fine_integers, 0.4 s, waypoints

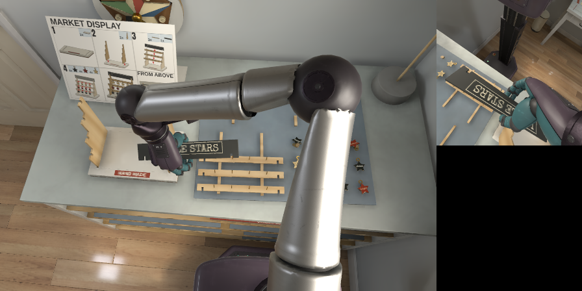R 407 246 247, 47 -19 -86, -88 -13 -45, 41, tips 15 18 124, 24 74 125, 6 74 125, -10 43 56, -22 42 51. Base. Camera 124 109 988, 38 7 -92, 9 -100 -4
40693,24555,24711,-21114,19387,-7291,4128,1505,1810,12425,2365,7442,12520,603,7433,12531,-1038,4308,5563,-2187,4175,5110,0,0,0

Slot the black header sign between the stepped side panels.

39200,35784,31695,-18241,17257,-9319,2710,1590,3152,12182,2342,6715,12411,651,6723,12382,-1016,4259,5572,-2146,4169,5111,3,54,3
